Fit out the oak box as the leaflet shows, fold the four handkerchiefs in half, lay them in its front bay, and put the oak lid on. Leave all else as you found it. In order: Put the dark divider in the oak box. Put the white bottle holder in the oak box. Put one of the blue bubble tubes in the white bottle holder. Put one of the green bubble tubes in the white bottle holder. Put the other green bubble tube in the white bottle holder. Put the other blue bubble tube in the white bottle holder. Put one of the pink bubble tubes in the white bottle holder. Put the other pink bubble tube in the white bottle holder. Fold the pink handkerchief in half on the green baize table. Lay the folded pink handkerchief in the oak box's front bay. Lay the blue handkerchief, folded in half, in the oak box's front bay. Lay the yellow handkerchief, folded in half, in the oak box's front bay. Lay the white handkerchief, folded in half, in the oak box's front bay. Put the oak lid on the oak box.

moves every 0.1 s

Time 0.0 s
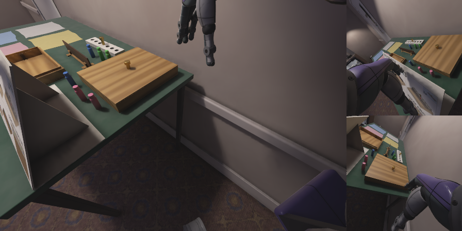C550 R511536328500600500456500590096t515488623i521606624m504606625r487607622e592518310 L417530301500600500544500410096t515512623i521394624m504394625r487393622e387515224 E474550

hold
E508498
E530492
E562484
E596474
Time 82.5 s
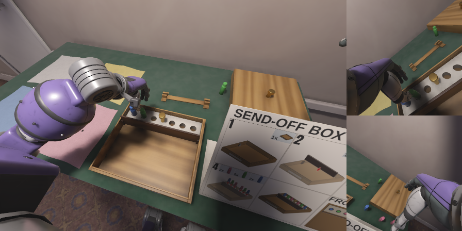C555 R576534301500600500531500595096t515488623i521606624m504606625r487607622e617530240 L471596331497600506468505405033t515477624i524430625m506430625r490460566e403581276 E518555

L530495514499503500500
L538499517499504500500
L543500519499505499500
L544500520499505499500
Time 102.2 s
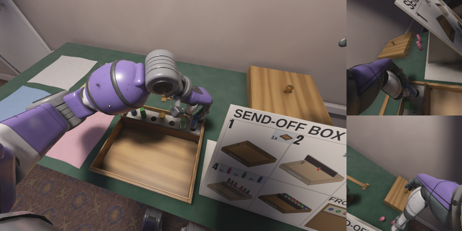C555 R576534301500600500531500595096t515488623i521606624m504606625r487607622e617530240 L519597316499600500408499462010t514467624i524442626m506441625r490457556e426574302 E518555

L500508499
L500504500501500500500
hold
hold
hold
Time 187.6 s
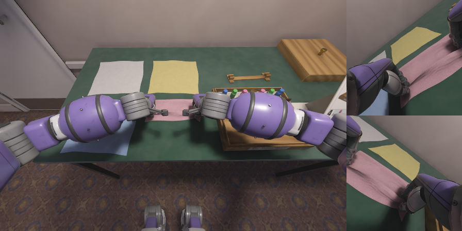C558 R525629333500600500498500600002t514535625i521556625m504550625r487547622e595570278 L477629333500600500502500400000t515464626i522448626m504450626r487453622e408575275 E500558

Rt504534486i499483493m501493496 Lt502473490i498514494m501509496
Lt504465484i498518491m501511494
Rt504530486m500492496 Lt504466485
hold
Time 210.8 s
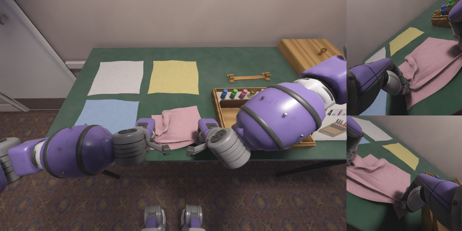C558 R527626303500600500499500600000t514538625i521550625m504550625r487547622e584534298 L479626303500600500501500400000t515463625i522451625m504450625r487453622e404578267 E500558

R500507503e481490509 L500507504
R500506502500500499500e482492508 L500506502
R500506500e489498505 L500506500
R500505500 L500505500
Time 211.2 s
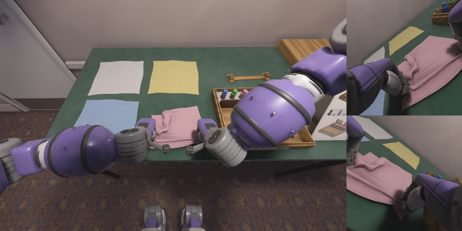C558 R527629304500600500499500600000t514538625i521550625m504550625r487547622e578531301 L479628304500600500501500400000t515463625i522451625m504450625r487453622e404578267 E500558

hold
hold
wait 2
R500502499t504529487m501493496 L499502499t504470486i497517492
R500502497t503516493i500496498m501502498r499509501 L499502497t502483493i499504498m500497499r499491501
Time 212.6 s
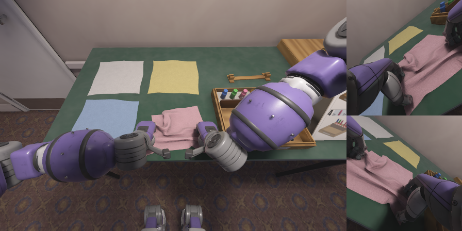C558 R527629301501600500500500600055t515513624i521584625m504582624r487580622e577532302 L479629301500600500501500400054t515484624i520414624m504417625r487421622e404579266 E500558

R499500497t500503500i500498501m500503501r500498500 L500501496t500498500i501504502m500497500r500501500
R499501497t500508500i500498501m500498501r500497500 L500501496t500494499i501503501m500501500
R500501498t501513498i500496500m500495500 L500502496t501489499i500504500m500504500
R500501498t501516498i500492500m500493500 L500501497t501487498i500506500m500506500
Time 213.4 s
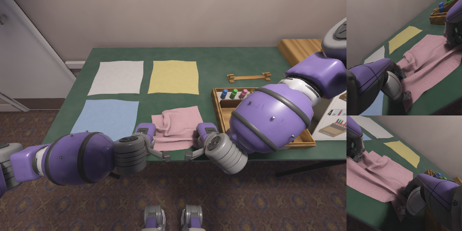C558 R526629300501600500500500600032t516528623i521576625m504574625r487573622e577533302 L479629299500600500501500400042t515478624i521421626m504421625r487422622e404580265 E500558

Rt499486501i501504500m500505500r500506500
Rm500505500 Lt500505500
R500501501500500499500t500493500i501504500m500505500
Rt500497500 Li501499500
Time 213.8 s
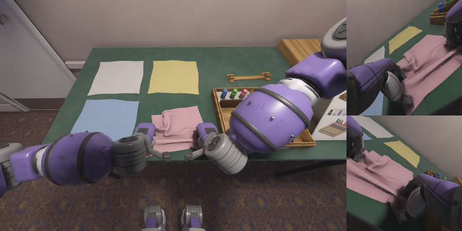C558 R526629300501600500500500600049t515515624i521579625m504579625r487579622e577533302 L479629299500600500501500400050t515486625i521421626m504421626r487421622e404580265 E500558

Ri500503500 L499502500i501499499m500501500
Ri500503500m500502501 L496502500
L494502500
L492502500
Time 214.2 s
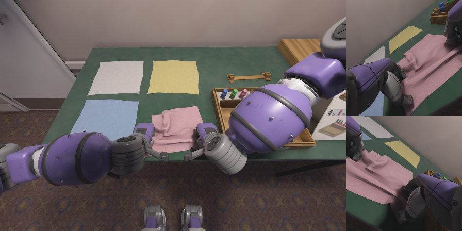C558 R526629300501600500500500600051t515514624i521581625m504580625r487579622e576533302 L478629299500600500501500400050t515486625i522420625m504421625r487421622e402579264 E500558

L490502500i499500500
Ri500499500 L490502500m499499500
Ri500498500m501502501 L490503500t499500500
L490503500
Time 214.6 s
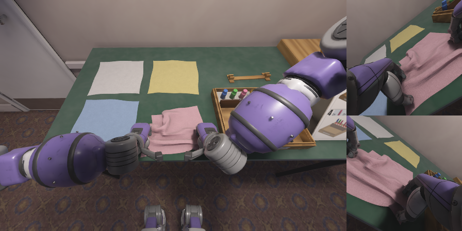C558 R526629300501600500500500600051t515514624i521581625m504580625r487579622e576533302 L475629299500600500501500400050t517486625i521420625m504422625r487421622e399577262 E500558

L490503500m500498500
L490503501t497500499
L491503501t496500500
Rm500501501 Lt496500500i500501501m500499501
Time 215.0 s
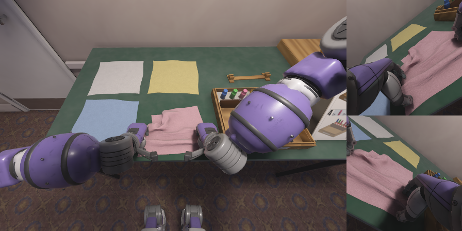C558 R526629300502600500500500600050t515514624i521579625m505580625r487579622e576533302 L471629299500600500501500400050t515486624i521420625m504421625r487421622e397575261 E500558

L496503500
hold
Rm499502501
hold
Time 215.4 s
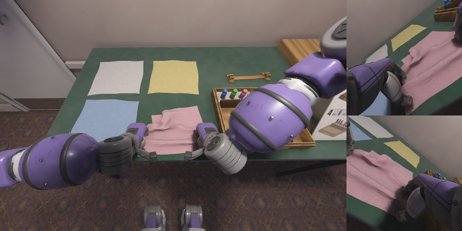C558 R526629300502600500500500600050t515514624i521579625m504579625r487579622e576533302 L471629300501600501500501400050t514486624i522421626m504421625r487421622e396575260 E500558

hold
hold
R500495500m500501500r500498500e508499497 L498499500t500499500i499501499r500502500e499496503
R501488501500499501500t500507500i500496500m500498500r500494500e516497493 L497495500t501494499i499504499m500502499r500506500
R503481504t501514499i500493500m500495499r500495500e524494489 L498488501t502489499i500507499m500504499
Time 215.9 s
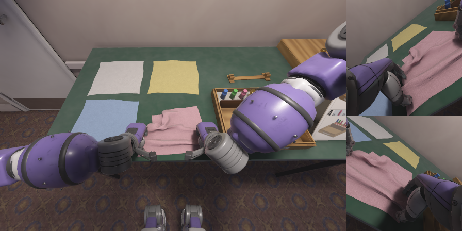C558 R527627300501600500500500600049t515515624i521579625m504580626r487577622e579532301 L471628299500600500501500400047t514484624i521422625m504421625r487423622e396574261 E500558

R507476507t501519497i499490499m500493498r500496500e529489486 L498484501t502487498i500507499m500505499
R513473512t500497500i500501500m500499500r500503500e536485480 L493481505t500503501i500498501m500500501r500497500
R517471517t499490501e541486473 L488480508
R519469520m500503501e545491466 L483480510
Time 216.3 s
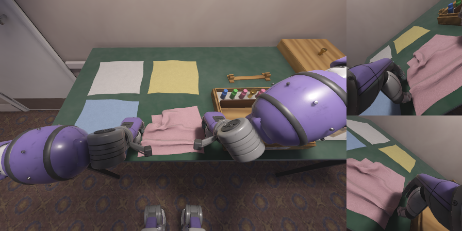C558 R531615305501600500499500600039t515521624i521575625m504576625r487577622e594527292 L468620301500600500501500400041t515480624i521424626m504423625r487424622e393569262 E500558

R521467521e543495462 L480479510i500499500
R521467521e537495463 L480479510
R521467521e531494465 L481479511
R519470519e521494472 L483483510
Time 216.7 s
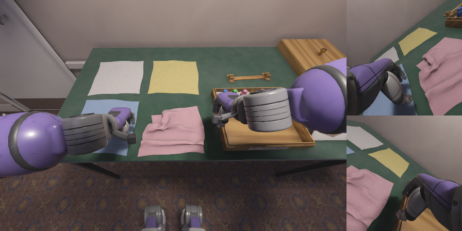C558 R540602314500600500499500600045t515516624i521577625m504577625r487578622e610525277 L460612306500600500501500400045t515483625i521423626m504423626r487423622e387560260 E500558

R518473517e514491478 L485486509
R514478514e510490484 L488488507
R512482511e508491487 L490490506
R508488508 L493492504
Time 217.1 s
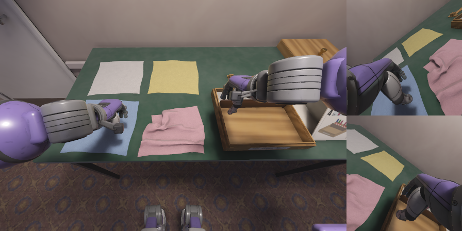C558 R546592319500600500499500600045t515516624i521577625m504577625r487578622e615521269 L455607308500600500501500400045t515483625i521423626m504423626r487423622e383554257 E500558

R506492506 L495495503
hold
L499499500
R500500500
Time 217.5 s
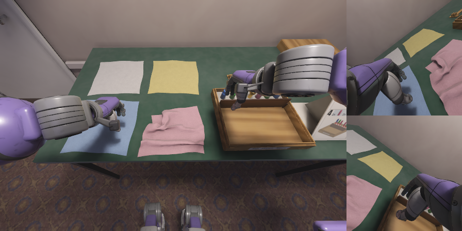C558 R548590321501600500499500600045t515516624i521577625m504577625r487578622e615520268 L453605309500600500501500400045t515483625i521423626m504423626r487423622e382553256 E500558

hold
B499500500
B491501499
B477504497
B467506496
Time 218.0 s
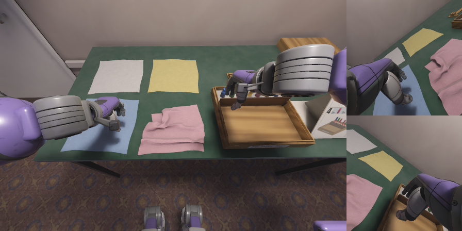C558 R548590321500600499499501600045t515516624i521577625m504577625r487578622e615520266 L453605309500600499501499400045t515483625i521423626m504423626r487423622e382552255 E500558

B468505496
B479503497
hold
L501502505
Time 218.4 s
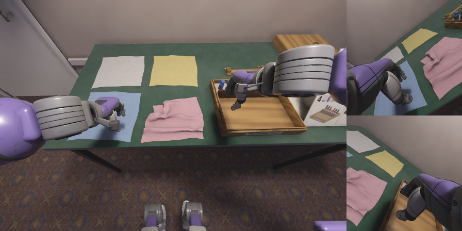C557 R548589321501600500499500600045t515516624i521577625m504577625r487578622e615520269 L453605309500600500501500400045t515483625i521423626m504423626r487423622e382553257 E500558

hold
hold
hold
hold
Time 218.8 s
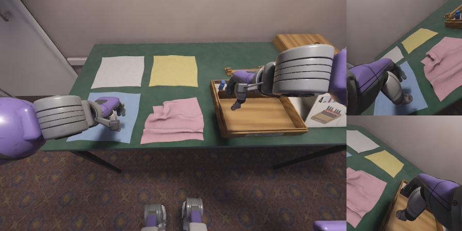C558 R548589321501600500499500600045t515516624i521577625m504577625r487578622e615520268 L453605309500600500501500400045t515483625i521423626m504423626r487423622e382553257 E500558

hold
hold
R499501498499501501500
R495503496497502504500
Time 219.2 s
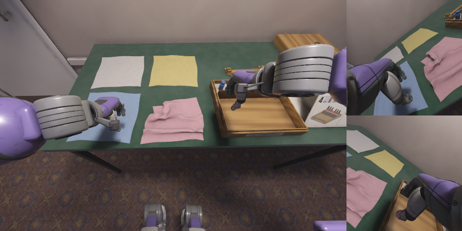C558 R548590321500600499500501600045t515516624i521577625m504577625r487578622e615520268 L453605309500600500501500400045t515483625i521423626m504423626r487423622e382553256 E500558

R491506492494503508500
R486508488491506512500
R482509484488509516500
R478509480486511519500e502512498
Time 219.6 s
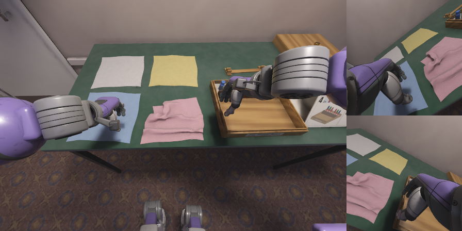C558 R542593316483598488507513599045t515516624i521577625m504577625r487578622e615522268 L453605309500600500501500400045t515483625i521423626m504423626r487423622e382553256 E500558

R473508477482514523500e503515497
R470505475479516526500e503514496
R466501474475520529500e502516496
R465495475472524530500e502518495
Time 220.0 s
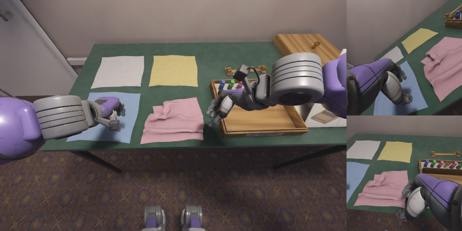C558 R527594304445578470519547586045t515516624i521577625m504577625r487578622e617528267 L453605309500600500501500400045t515483625i521423626m504423626r487423622e382553256 E500558

R465489478468527531500e503517494
R467483483464529532500e504516492
R469477489460533533500e504517490
R473472498457536533500e504517489
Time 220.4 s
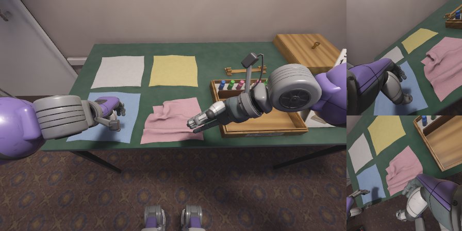C558 R512585297407527475515589542045t515516624i521577625m504577625r487578622e618536264 L453605309500600500501500400045t515483625i521423626m504423626r487423622e382553256 E500558

R478469507453537534500e504517489
R485466518450539535500e502516490
R491466529448540536500e503514491
R497467538445541538500e500514495
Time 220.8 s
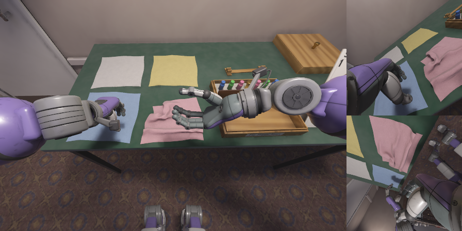C558 R505569306408479531470592474045t515516624i521577625m504577625r487578622e619542260 L453605309500600500501500400045t515483625i521423626m504423626r487423622e382553256 E500558

R504473544444541540500
R510481546443540541500
R515492543447537539500
R518501538449536538500e494513506
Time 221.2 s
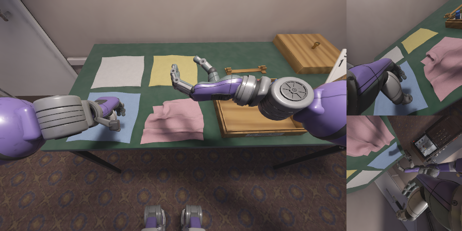C558 R510562327457491590411523460046t515516624i521577625m504577625r487578622e618548261 L453605309500600500501500400045t515483625i521423626m504423626r487423622e382553256 E500558

R519510530452533536500e493511508
R519518523454533534500e492511509
R519526515456532532500e492512508
R518529506459532529500e492511508
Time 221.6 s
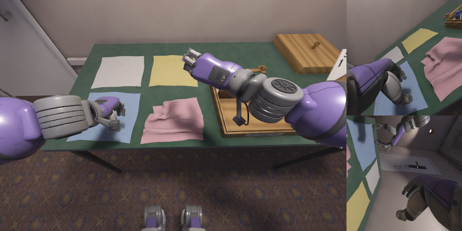C558 R519569337492538592405468505046t515516624i521577625m504577625r487578622e615552264 L453605309500600500501500400045t515483625i521423626m504423626r487423622e382553256 E500558

R517533498461531526500e492512507
R515533492464530523500e492511507
R513532487467529519500e493510506
R512530482470527516500e493509505
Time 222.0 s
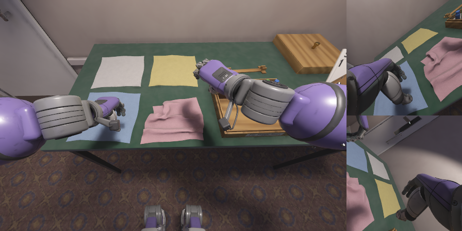C558 R527585335504581559436457564046t515516624i521577625m504577625r487578622e612556266 L453605309500600500501500400045t515483625i521423626m504423626r487423622e382552256 E500558

R511527479473525513500e494508504
R510523479477523509500e494508505
R508519479480520507500e493507504
R507516480482517505500e495506503
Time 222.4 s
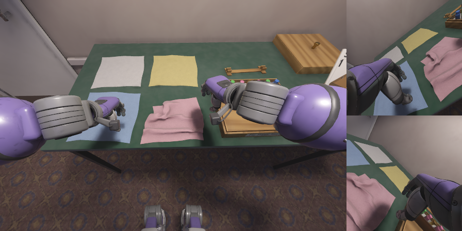C558 R531597324502598520474482595046t515516624i521577625m504577625r487578622e609560268 L453605309500600500501500400045t515483625i521423626m504423626r487423622e382553256 E500558

R506512482485515503500e496504503
R505509486489512502500
R503506490493508501500
R502504493495505500500
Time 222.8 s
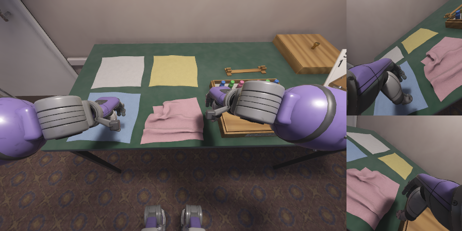C558 R534602317500600502492498600046t515516624i521577625m504577625r487578622e608562268 L453605309500600500501500400045t515483625i521423626m504423626r487423622e382553256 E500558

R501502497
hold
R500500500
R500500500500500500500
Rt500501500m500499500r500499500 Lm500501500
R498503499r500496500 L503502500t500505500i500496500m500496500r500495500
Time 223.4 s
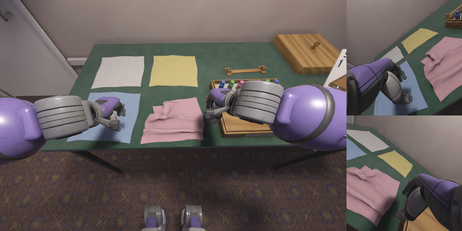C558 R534602316500600500494500600045t515516624i521577625m504577625r487578622e608562269 L453605309500600500501500400045t515483625i521423626m504423626r487423622e382553256 E500558

R495507498t501509499i500496499m500498499 L508505500500499500500
R492513496t500503500i500498500m500497500 L514510500
R490518495500499500500t500505500i500498500m500498500 L519514500500498500500
R487523494t501512498i500493500m500495500 L524518500500497500500
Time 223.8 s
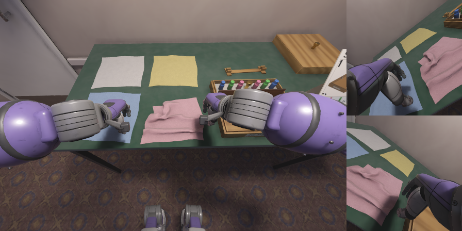C558 R531607314500600500494500600038t515521624i521575625m504574625r487574622e605566269 L458609309500600500503500400053t514488625i521419626m504419626r487418622e386559261 E500558

R484527492t500501500i500500501m500499500 L529521500500497500500
R484529493t500496500i500500501 L529524500500497500500
R487529494500499500500t499492501e490514499 L526525500
R492524497 L519523500500499500500
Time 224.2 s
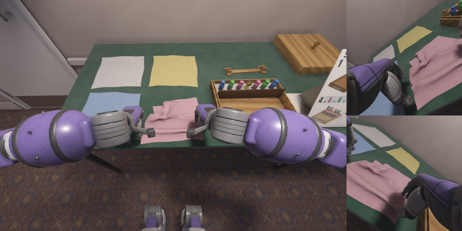C558 R525619311500600500493500600036t515522624i521573626m504573625r487574622e600573268 L470618309500600500507500400054t514488625i521419626m504419626r487418622e397571267 E500558

R495520499 L512521500e511512504
R498515500 L505516500
R499511499 L502512500
R500508500 L501509499
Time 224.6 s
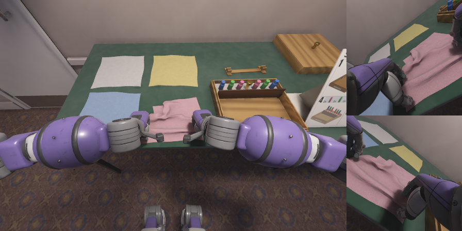C558 R523626311500600500493500600037t515521624i521573626m504573625r487574622e599576267 L473625309500600500507500400054t514488625i521419626m504419626r487418622e401574268 E500558

R500507500 L500508500
R500507500 L500507501
R500506500 L500507500
R500505500 L500505499
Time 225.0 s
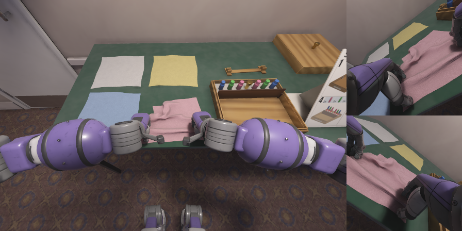C558 R523629311500600500493500600037t515521624i521573626m504573625r487574622e599577266 L473629309500600500507500400054t514488625i521419626m504419626r487418622e401575267 E500558

hold
L500502500
Ri500501499 Li500499500
Ri500498499r500499500 Lt501498500i501500500m500501500r500501500
Rt500505500i500494499m500495500r500494500 Lt501494500i500505500m500505500r500505500
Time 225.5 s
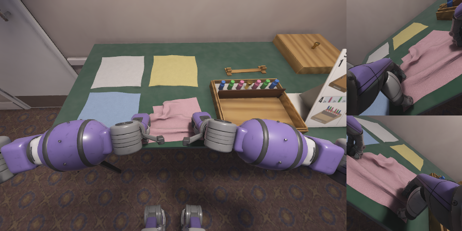C558 R523629311500600500493500600037t515521624i521572625m504573625r487573622e599577266 L473629310500600500507500400053t515487625i521420626m504419625r487418622e401576267 E500558

Rt500504500i500496500
Ri500497500r500494500 L500502499i500505500m500505500r500505500
Rt500504500i500497500m500495500r500494500 Lt500496500i500506500m500505500r500506500
Rm500495500r500494500 Lt500495500m500505500r500506500
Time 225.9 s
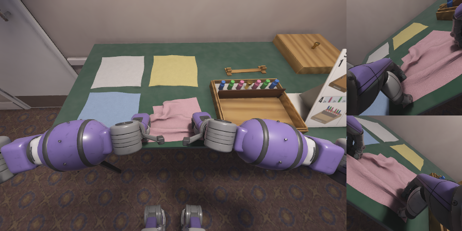C558 R523629311500600500493500600029t515523624i521567625m504567625r487565622e599577266 L473629310500600500507500400043t515483625i521423626m504425625r487426622e401576267 E500558

Rt500505500i500497500r500494500 Li500506500m500505500r500506500
Rt501505500i500497501m500495500r500494500 Lt500495500i500506500m500505500r500506500
Rt501506500i500497501m500495500r500494500 Lt500494499i500507499m500505500r500506500
Rt501506500i500496500m500495500r500494500 Li500507499m500505500r500506500
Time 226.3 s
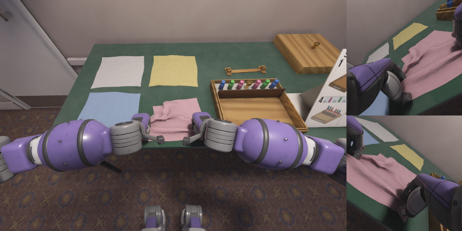C558 R523629311500600500493500600020t515527625i521564626m504561625r487558622e599577267 L473629310500600500507500400032t515477624i521428626m504432625r487433622e401576267 E500558

Rt500506500i500494500m500495500r500494499 Lt500495500i500507500m500505500r500506500
Rt500506500i500494500m500495500r500494499 Li500505500m500505500r500506500
Rt500507500i500494500m500495500r500494500 Lt500496500i500506500m500505500r500506500
Rt500508499i500493499m500495500r500495500 Lt500495500i500508499m500505500r500506500
